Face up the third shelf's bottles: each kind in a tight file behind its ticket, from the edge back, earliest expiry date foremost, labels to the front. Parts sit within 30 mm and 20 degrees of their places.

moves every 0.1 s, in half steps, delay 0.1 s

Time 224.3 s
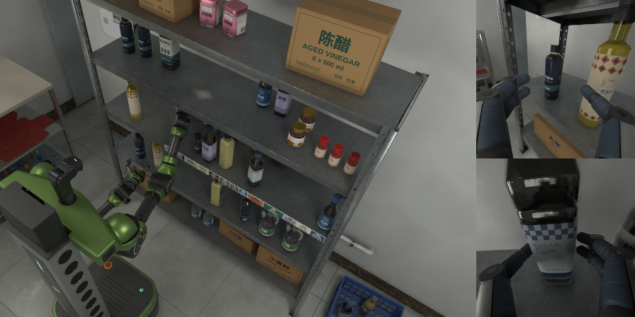C547 R462846672550526583586500448063t500459646i512540646m488540647e430866541 L383919622488500599599500512079t500549646i512453646m488452646e311944508

Rt500505500i500495500m500495500
Rt500505500i500495500m500495500
Rt500499500i500495500m500495500
Rt500501500i500499500m500499500
Rt500512498i500492499m500492499
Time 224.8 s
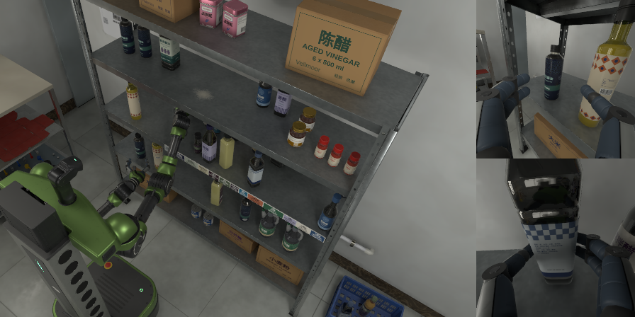C547 R462846672550526583586500448055t500462646i512535647m488534647e430866541 L383919622488500599599500512079t500549646i512453646m488452646e311944508

Rt500524494i500485497m500485497
Rt500531490i500478495m500478494
R499496496
R499490496i500476494m500476494
R501484497
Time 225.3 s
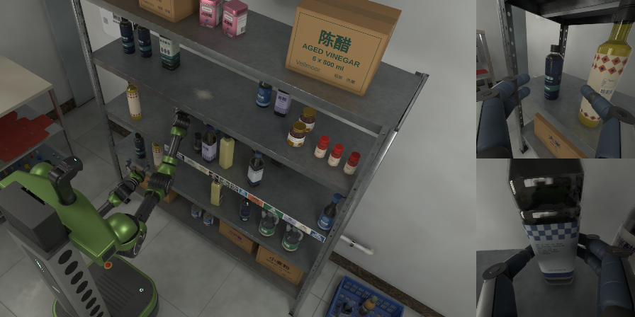C547 R462846673550526583586500448051t500466645i512534647m488534647e430866541 L383919622488500599599500512079t500549646i512453646m488452646e311944508

R501474497
R499466496
R498466494
R498474494
hold
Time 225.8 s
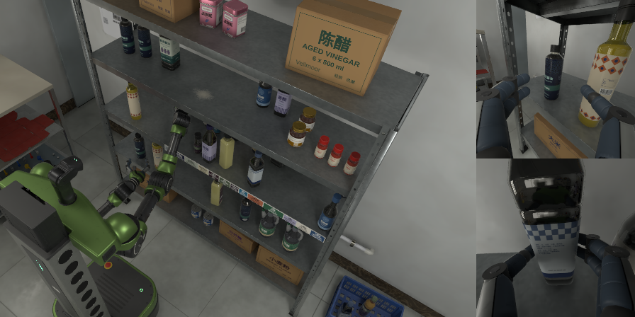C547 R462842673550526583586500448051t500466645i512534647m488534647e430863541 L383919622488500599599500512079t500549646i512453646m488452646e311944508

hold
hold
hold
hold
hold
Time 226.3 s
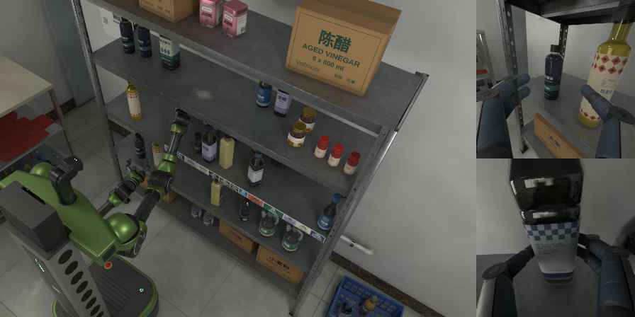C547 R462841673550526583586500448051t500466645i512534647m488534647e430862541 L383919622488500599599500512079t500549646i512453646m488452646e311944508

R498492494
hold
hold
hold
hold
